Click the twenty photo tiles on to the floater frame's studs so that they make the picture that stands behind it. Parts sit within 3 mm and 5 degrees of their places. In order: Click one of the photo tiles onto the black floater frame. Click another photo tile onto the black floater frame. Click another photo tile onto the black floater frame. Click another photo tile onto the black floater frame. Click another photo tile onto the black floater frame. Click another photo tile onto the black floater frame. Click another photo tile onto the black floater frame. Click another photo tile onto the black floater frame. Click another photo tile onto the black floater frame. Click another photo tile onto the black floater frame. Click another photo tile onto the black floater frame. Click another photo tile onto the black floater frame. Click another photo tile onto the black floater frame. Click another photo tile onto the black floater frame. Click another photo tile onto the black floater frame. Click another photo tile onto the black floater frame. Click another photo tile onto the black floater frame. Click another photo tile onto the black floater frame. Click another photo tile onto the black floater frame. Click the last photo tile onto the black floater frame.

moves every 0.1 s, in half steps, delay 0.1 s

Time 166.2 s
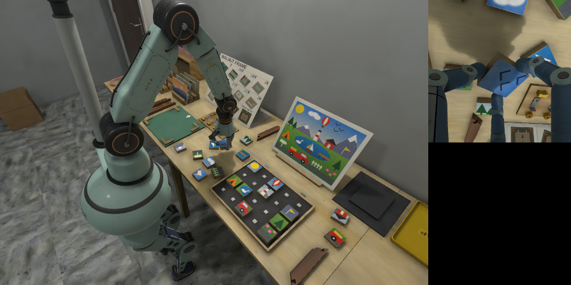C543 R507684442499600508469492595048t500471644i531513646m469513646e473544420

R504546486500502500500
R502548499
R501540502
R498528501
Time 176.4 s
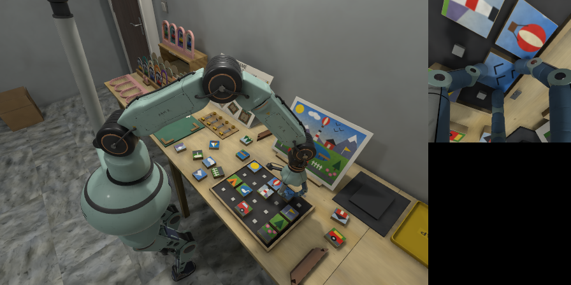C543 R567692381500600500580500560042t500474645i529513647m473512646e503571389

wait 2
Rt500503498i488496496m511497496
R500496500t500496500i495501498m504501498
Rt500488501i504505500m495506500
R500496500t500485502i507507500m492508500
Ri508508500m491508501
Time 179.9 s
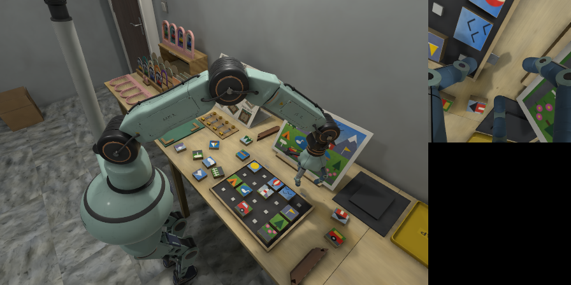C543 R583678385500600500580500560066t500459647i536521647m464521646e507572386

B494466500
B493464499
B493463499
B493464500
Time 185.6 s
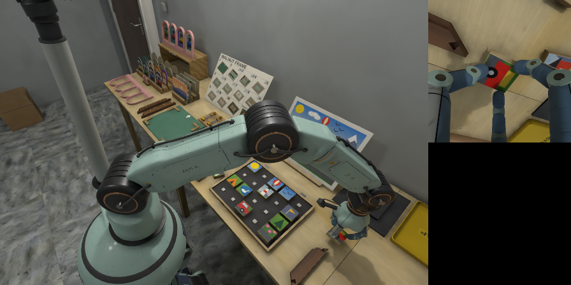C543 R598686337500600500585500553042t500475646i527514647m471515647e526576341

hold
hold
R482496509
R460492519
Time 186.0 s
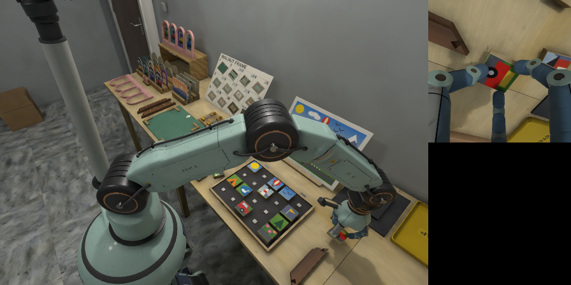C543 R598685337500600500585500553042t500475646i527514647m471515647e525576341

R438488528500498500500
R422488537
R408488544501498502500
R396490548501498502500
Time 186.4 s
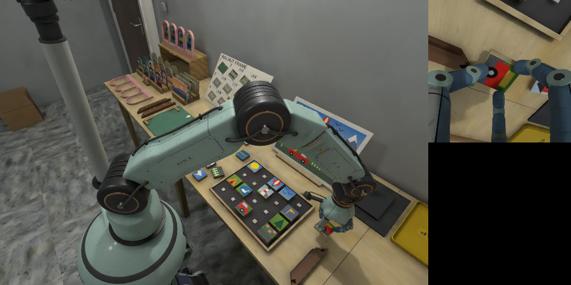C543 R586683343500600500584500554042t500475646i527514647m471515647e519565344

R390492549501498502500
R393494550501498502500
R391498551501496502500
R393500550
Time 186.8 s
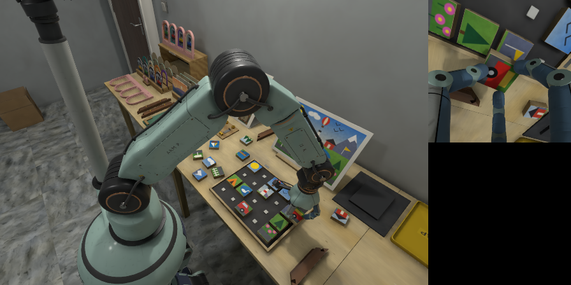C543 R563682354500600500583500555042t500475646i527514647m471515647e508552350

R391502551
R393502550501498502500
R391506551501496502500
R393510550
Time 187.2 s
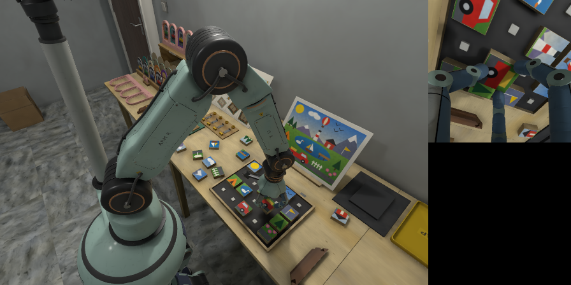C543 R539682365501600500582499557042t500475646i527514647m471515647e498544356

R404514544
R417516540501498502500
R439514530
R458508520
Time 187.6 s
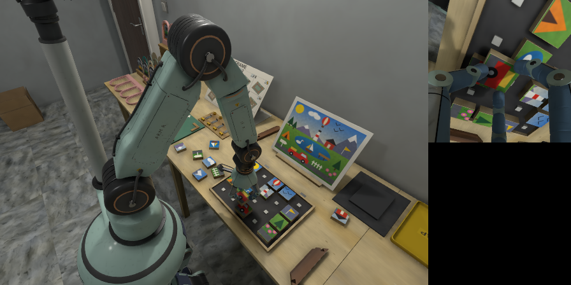C543 R518685375500600500581499558042t500475646i527514647m471515647e491541363

R474504511
R488502507
R495502503
R498500501
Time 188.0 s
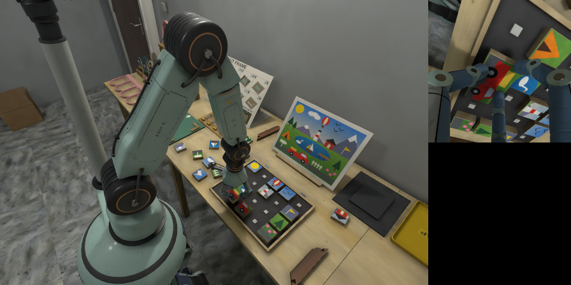C543 R512686378500600500581500558042t500475646i527514647m471515647e489541366

hold
hold
R503506496500498500500
R501512493500496500500
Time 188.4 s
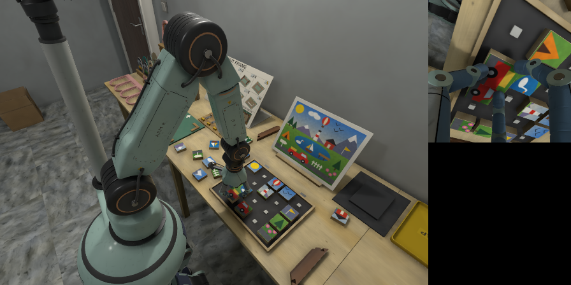C543 R512686378500600501581500559042t500475646i527514647m471515647e489541366

R502514495
R501512497
R500512500
R498512501
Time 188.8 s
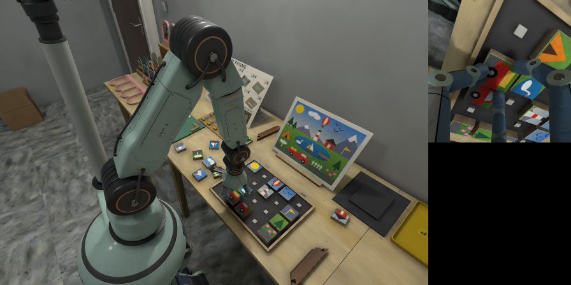C543 R512689377500600501580500560042t500475646i527514647m471515647e492542367

R500512500
R500512500
R500514500
R500518500
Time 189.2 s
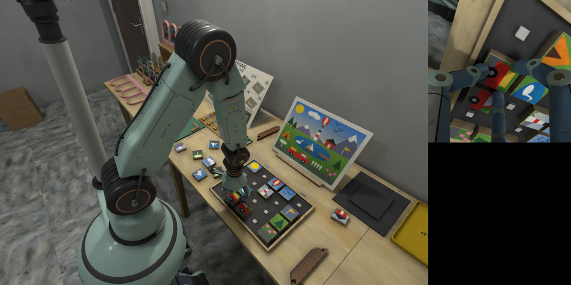C543 R512692377500600501580500560042t500475645i527513647m471514647e494544368

R500522500
R500526500
R503528501
R503524501
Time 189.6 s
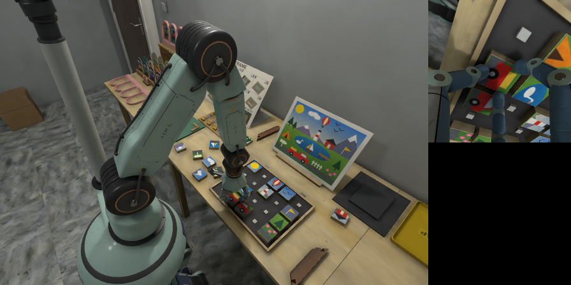C543 R511692377500600501580500560042t500476644i528514646m471515646e495545368

R504516503
R503506501
R503500501
R503496501
hold
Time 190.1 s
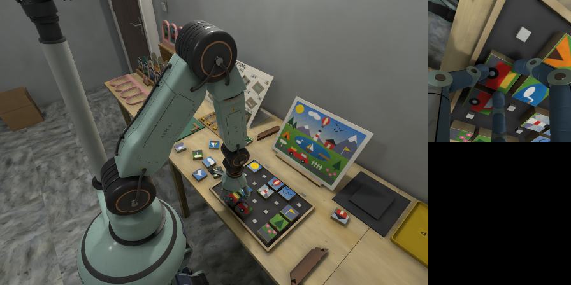C543 R512692377500600500580500560041t500476645i528513646m472514646e494545368

hold
hold
R501496502t500503499i489497497m510497497
Rt500495500i496502498m503501498
Rt500487501i505507500m496506500
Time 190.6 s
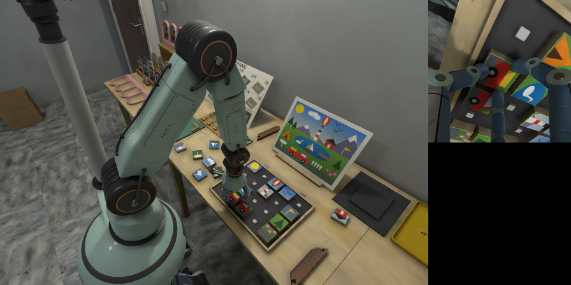C543 R512692377500600500580500560041t500475646i528512647m472513647e494545368

Rt500484501i508508500m493508500
Ri509508501m492508501
Ri505504500m495504500
Ri502502500m498501500
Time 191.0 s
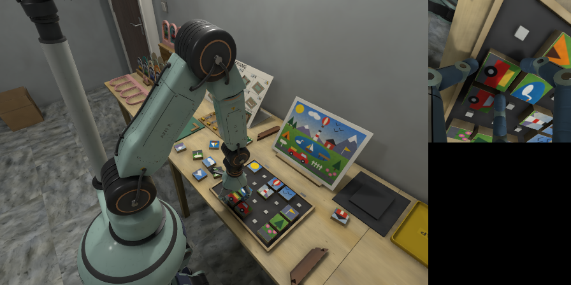C543 R512691377500600501580500560064t500460646i535520647m466520647e494544368

hold
R499498498m498500500
R499496498
R500488500m499500500
R500476500
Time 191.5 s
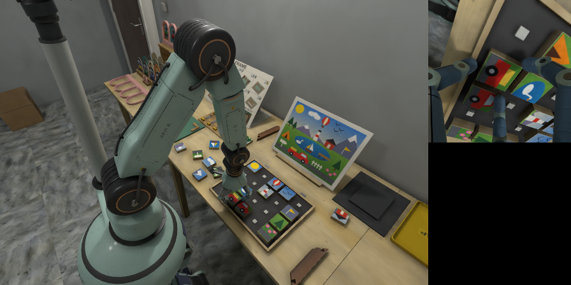C543 R512691377500600501580500560066t500459646i535521647m464520646e493544368

R492470515
R479474541
R466480568498502501500
R457484589
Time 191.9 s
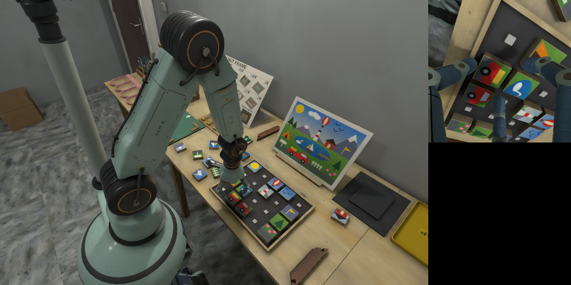C543 R509685383500600500580500560066t500459646i535521647m464520646e488540367

R451488596500502500500
R448494598
R450500599503502501500
R450506599503504501500
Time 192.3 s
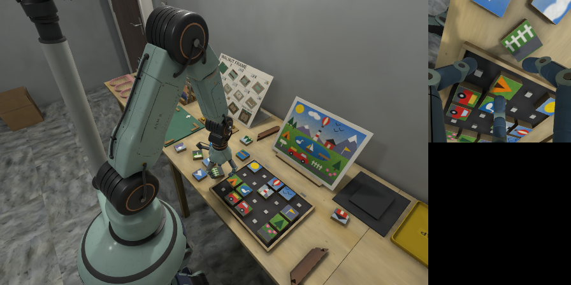C543 R499683404501600499581500558066t500459646i535521647m464520646e480540377

R452510593
R457514582501502502500
R466516563
R475514547
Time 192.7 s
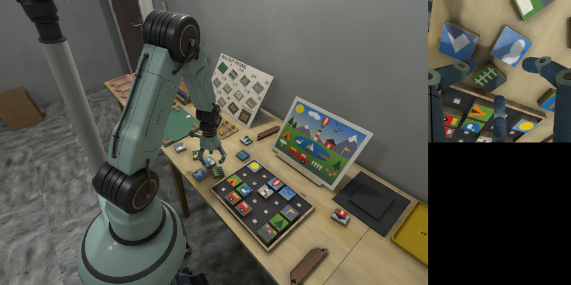C543 R490685423501600499582500557066t500459646i535521647m464520646e475544388

R485510531
R492504515
R497502506
hold
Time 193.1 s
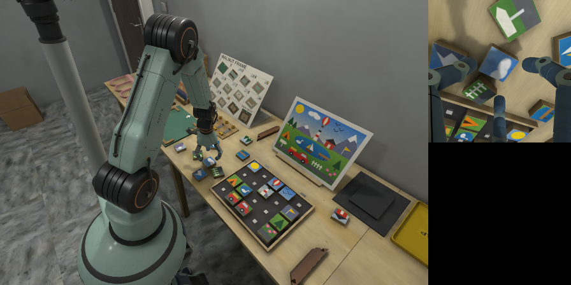C543 R487687429500600500582500557066t500459646i535521647m464520646e473546392

hold
hold
R500514496500502500500
R501530493
R502532495
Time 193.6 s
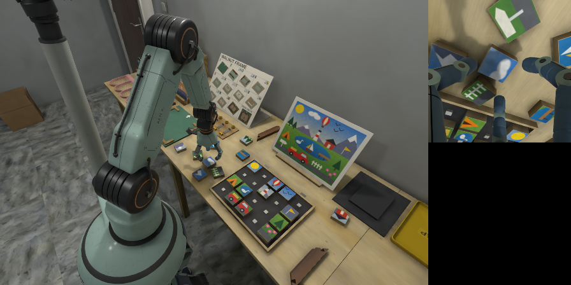C543 R487688428500600500583500556066t500459646i535521647m464520646e474547393

R501526497
R500518500
R500512500
hold
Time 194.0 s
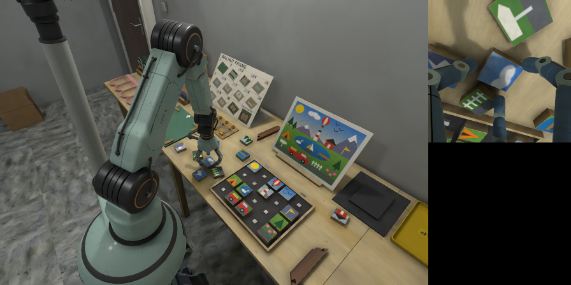C543 R487694428500600500583500556066t500459646i535521647m464520646e476551397

R500502500
Rt500506500i495497500m505497500
Rt500512500i490494500m510494500
Rt500512500i490494500m510494500
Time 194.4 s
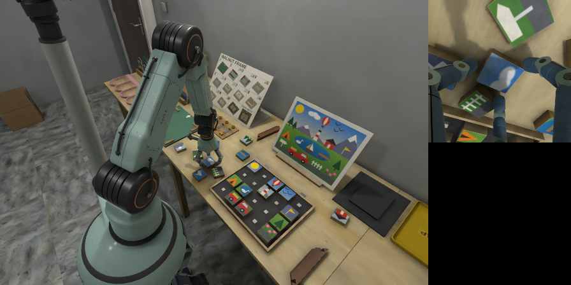C543 R487694428500600500583500556065t500460646i535520647m465520646e476552397

Rt500504500i496498500m504498500
Rt500503499i494497498m506497498
Rt500505498i491495497m509495497
Rt500507498i489494497m510495497
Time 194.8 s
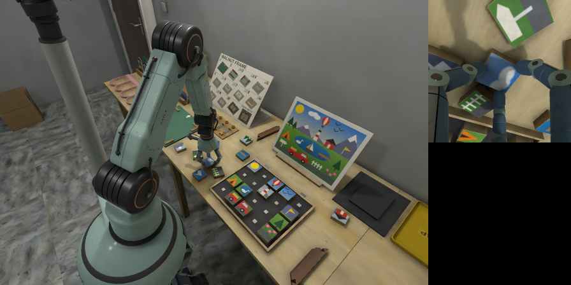C543 R487694428500600500583500556047t500470646i528516647m472516647e476551397

Rt500506499i488495497m511495497
Rt500505499i487495496m513495496
R500500500
R500498500
hold
R500496500
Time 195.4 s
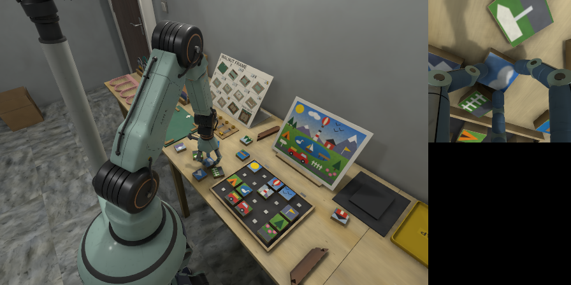C543 R487694428500600500583500556043t500474645i528514647m472514646e476551397

R500490500
R500482500
R500472500
R500468500
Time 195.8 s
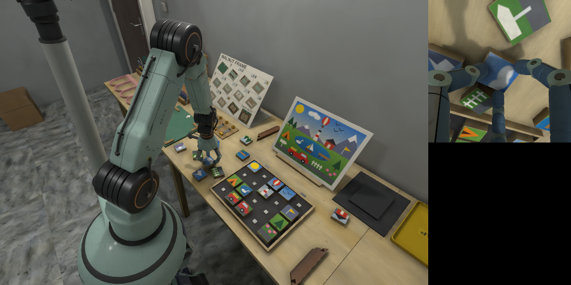C543 R487692428500600500583500556043t500474645i528514647m472514646e475550395

R500472500
R500480500
R500488500
R500494500
